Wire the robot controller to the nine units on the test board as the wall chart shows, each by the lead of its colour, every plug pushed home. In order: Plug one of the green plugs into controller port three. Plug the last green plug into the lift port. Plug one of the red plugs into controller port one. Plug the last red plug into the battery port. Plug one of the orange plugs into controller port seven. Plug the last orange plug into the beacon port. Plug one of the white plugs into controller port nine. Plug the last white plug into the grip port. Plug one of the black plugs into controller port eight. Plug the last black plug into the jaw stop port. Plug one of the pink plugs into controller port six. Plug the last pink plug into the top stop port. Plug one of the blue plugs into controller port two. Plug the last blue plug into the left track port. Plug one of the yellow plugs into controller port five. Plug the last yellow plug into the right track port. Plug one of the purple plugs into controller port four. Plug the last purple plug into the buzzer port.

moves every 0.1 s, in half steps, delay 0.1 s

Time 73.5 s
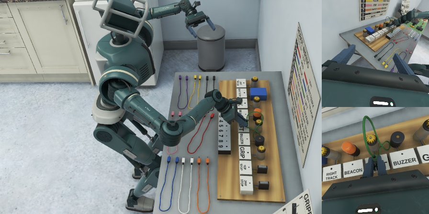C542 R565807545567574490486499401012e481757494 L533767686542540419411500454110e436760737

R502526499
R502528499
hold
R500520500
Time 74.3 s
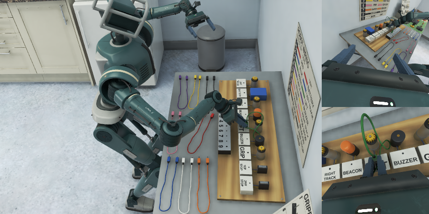C542 R565809545567574490486499401012e481758494 L533767686542540419411500454110e436761737

hold
R500500500500500500514
R500500500500500500511
hold
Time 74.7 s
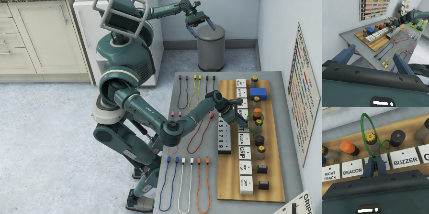C542 R565809545566574491487499401014e481758494 L533767686542540419411500454110e436760737

R500502500
R496494501
R488482501
R480466501
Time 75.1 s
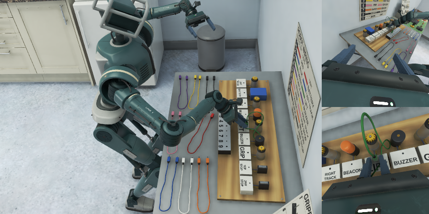C542 R564808545566574491487499401023e481758494 L533767686542540419411500454110e436760737

R474456503502502501500e492474486
R474452503507508504504
R476458504517516510500 L500500500
R480460503527524518500
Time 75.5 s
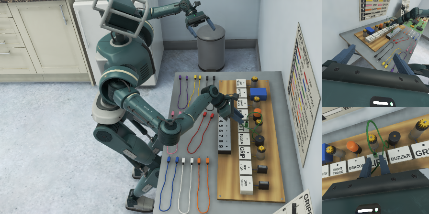C542 R560800546565575491484502401027e480753492 L533767686542540419411500454110e436760737

R480456503535530522500
R474452505537534523500
R467454507540536525500
R461460510542538526500
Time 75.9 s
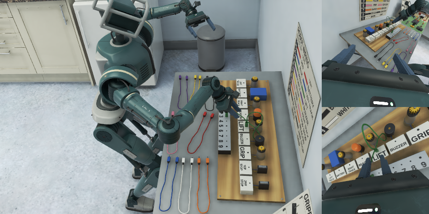C542 R555791547553585497463520409027e479750491 L533767686542540419411500454110e436760737

R454470514542538526500
R447484518542538526500
R444498521542538526500
R446508524542538526500
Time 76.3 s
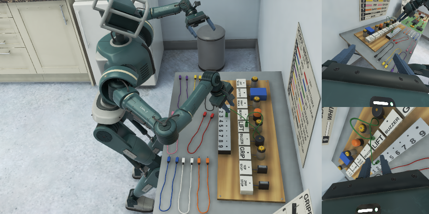C542 R546784550538592512436536432027e477749489 L533767686542540419411500454110e436760737

R451516527540538527500
R454524531542538526500
R459530534542536526500
R461534533542538526500
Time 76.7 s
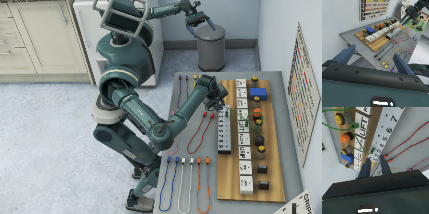C542 R535787555527591531414538464027e471753485 L533767686542540419411500454110e436760737

R466538534542538526500
R471542530542538524500e460524484
R474546527542538524500
R480548520540536525500
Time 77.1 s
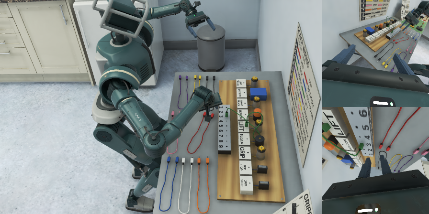C542 R528795562523583551404527500027e464759482 L533767686542540419411500454110e436760737

R486548510537532523500
R494544502532528519500
R498542499524522514500
R499532496517516510500
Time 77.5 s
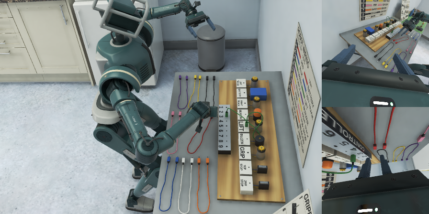C542 R525805565524571566404507528027e456764480 L533767686542540419411500454110e436760737

R499516498
hold
hold
R500500500
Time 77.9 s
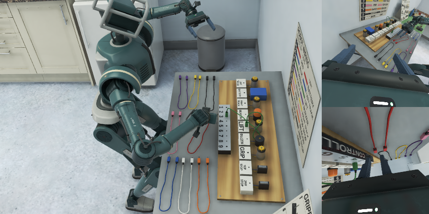C542 R525809565526567569406501535027e453766480 L533767686542540419411500454110e436760737

R502504506500500500503
R514520536500504500500
R524536566498508501500
R523538562498506501495
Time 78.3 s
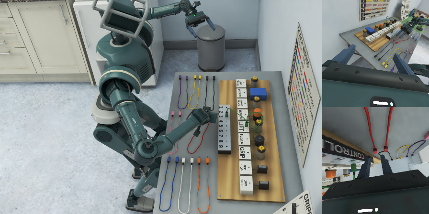C542 R526812569527567569407501536030e455768481 L533767686542540419411500454110e436760737

R515532540
R506528515500502500500
R502524506
R500516500
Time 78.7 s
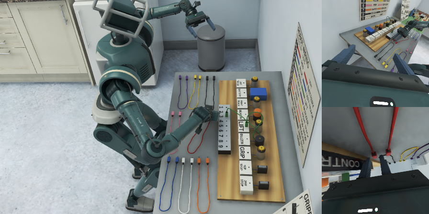C542 R529818577529567568408501538025e462774487 L533767686542540419411500454110e436760737

R500508500
hold
hold
R500500500500500500475
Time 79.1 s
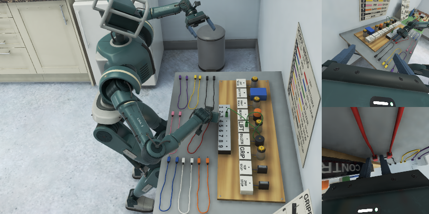C542 R529820577529567568408501539025e462775487 L533767686542540419411500454110e436760737

hold
hold
hold
hold
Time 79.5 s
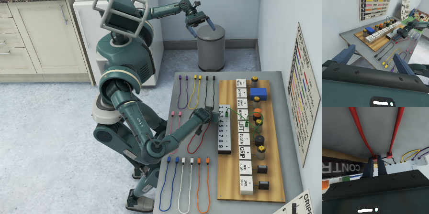C542 R529820577529567568408501539012e462775487 L533767686542540419411500454110e436760737

hold
R501484502496496499500
R503470503491490498500
R503462505481480499500
R503464505473470499500
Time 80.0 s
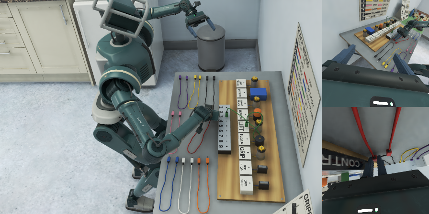C542 R530817577527569567407502536012e463773487 L533767686542540419411500454110e436760737

R505462505464462497500
R507458504460456498500
R509456504458456499500
R509456504456454497500
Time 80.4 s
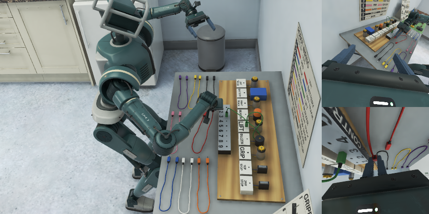C542 R531809578513583554401509510012e475767493 L533767686542540419411500454110e436760737

R509456504456454497500
R511456503456454497500
R513456503456454497500
R513456503455452495500
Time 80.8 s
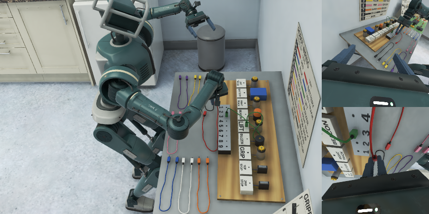C542 R533800578500596528404508474012e490756504 L533767686542540419411500454110e436760737

R518456504461454485500
R522460505467454476500
R526466505473454468500
R533474506476454465500
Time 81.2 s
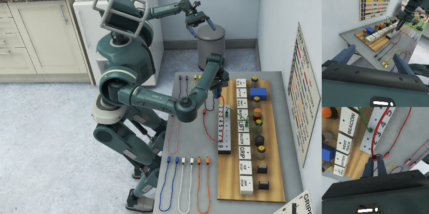C542 R537791579505600500418504442012e498745515 L533767686542540419411500454110e436760737

R539490506476454463500
R539508506476454463500
R533526506476454463500
R519540503478454464500
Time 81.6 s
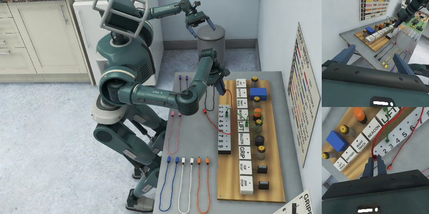C542 R544788580532594488444509418012e500740518 L533767686542540419411500454110e436760737

R510544497479456466500
R503542495479460468500
R501536496483466474500
R499532498487474481500
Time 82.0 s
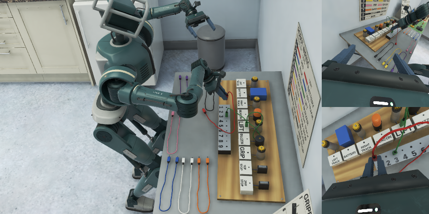C542 R547797580558581488474504403012e499742516 L533767686542540419411500454110e436760737

R499530498493484487500
R500528500
R500518500
R500506500
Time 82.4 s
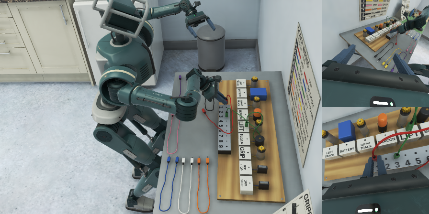C542 R547803580567574491487500401012e498745514 L533767686542540419411500454110e436760737

hold
hold
hold
hold
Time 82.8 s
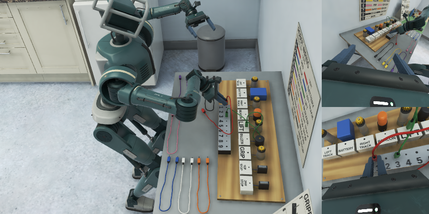C542 R547804580567574491487500401012e498746514 L533767686542540419411500454110e436760737

hold
R500508500
R502516499501502502500
R500518500
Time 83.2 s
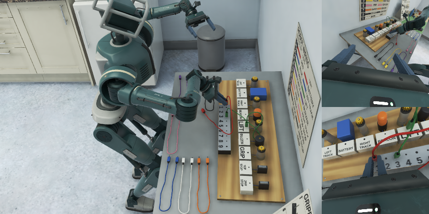C542 R547804580567574491487500401012e498746514 L533767686542540419411500454110e436760737

R500514500
R500512500
R500512500
R500510500
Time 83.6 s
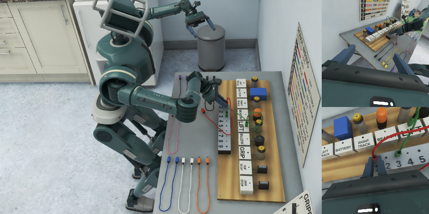C542 R547807580566574491486500401012e498748515 L533767686542540419411500454110e436760737

hold
hold
hold
hold
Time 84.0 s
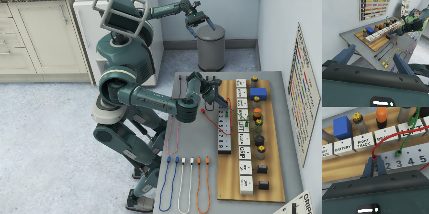C542 R547808580566574491486500401012e498748515 L533767686542540419411500454110e436760737

hold
R500514500
R500522500
R500526500
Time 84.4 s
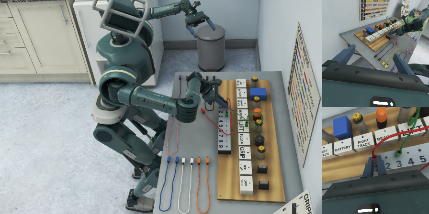C542 R547808580567574491486500401012e498748515 L533767686542540419411500454110e436760737

R500524500
hold
R500518500
R500510500
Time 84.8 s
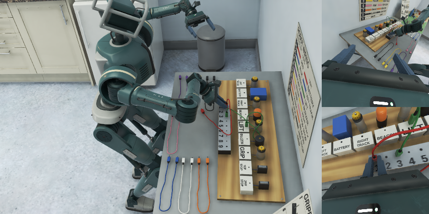C542 R547809580567573491486500401012e498749515 L532767686542540419411500454110e436760737

R500500500
R500498500
hold
hold
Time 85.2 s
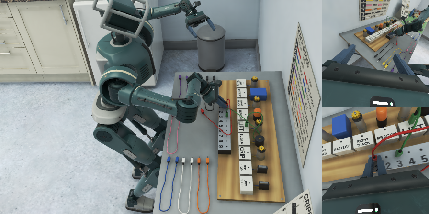C542 R547809580566574491486500401012e498748515 L533767686542540419411500454110e436761737

hold
hold
hold
hold
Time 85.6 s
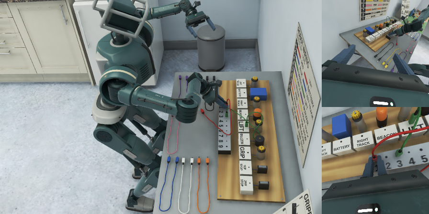C542 R547809580566575491486500401012e498748515 L533767686542540419411500454110e436760737

hold
hold
hold
hold
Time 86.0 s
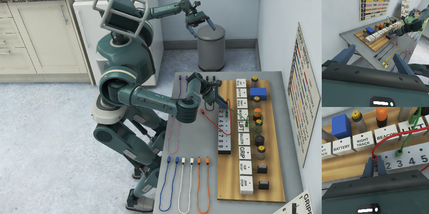C542 R547809580566575491486500401012e498748515 L533767686542540419411500454110e436760737

hold
hold
R500498500500500500515
R500498500500500500511
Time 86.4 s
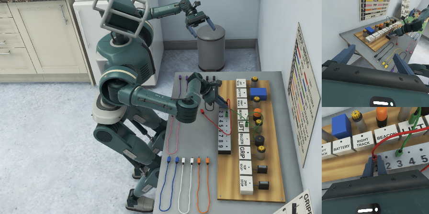C542 R547809580566575491486500401012e498748515 L533767686542540419411500454110e436760737

hold
hold
hold
R492492500
R484478502
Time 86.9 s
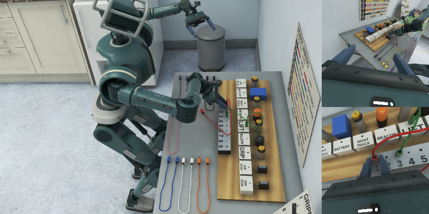C542 R547809580566575491486500401023e498748515 L533767686542540419411500454110e436760737

R476460502
R472452503503502503504
R474456503509508512500
R478466504518516522500
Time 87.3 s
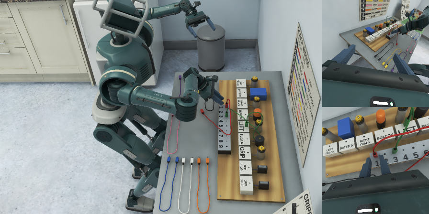C542 R542800581565576492485501401027e498745514 L533767686542540419411500454110e436760737

R480470503527524532500
R480466503533528539500
R476464502535528540500
R468466498536530542500
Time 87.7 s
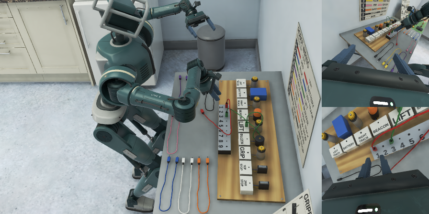C542 R537793581544590499467515407027e496743511 L533767686542540419411500454110e436760737

R463482491536530544500
R460500484538532544500
R463516479538532544500
R467524476536532544500
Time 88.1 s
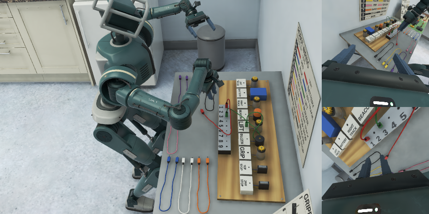C542 R530791579517597518441525423027e491745504 L533767686542540419411500454110e436760737

R469530477536530544500
R472534479538530544500e454538458
R475536482538530542500
R479538485536530542500
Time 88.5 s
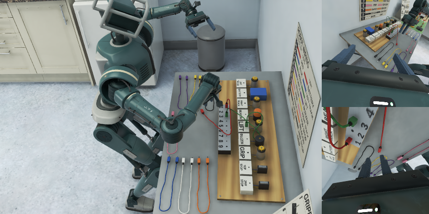C542 R524797574494590543419521445027e482753494 L533767686542540419411500454110e436760737

R487540489535530540500
R494540491532528537500
R497538495527522530500
R499534498521516524500
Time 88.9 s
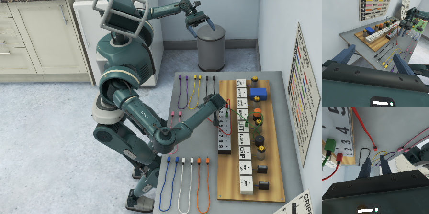C542 R521805572483574565406507467027e474762490 L533767686542540419411500454110e436760737

R500524500512510515500
hold
hold
hold
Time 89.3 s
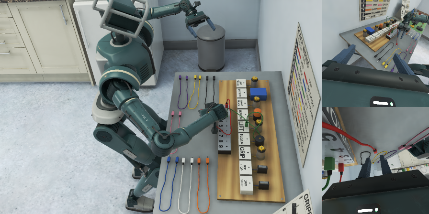C542 R521809572481567572404501473027e472767490 L533767686542540419411500454110e436760737

hold
hold
R498500501
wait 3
R488518542500498500503
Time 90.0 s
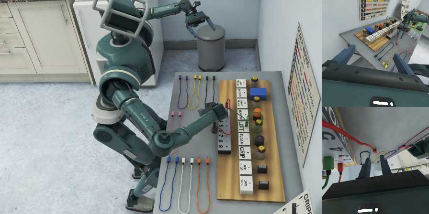C542 R521809572481567572404501473027e472767490 L533767686542540419411500454110e436760737

R479536578500494500500
R479542576500496500495
R488534542
R494528516500500500500
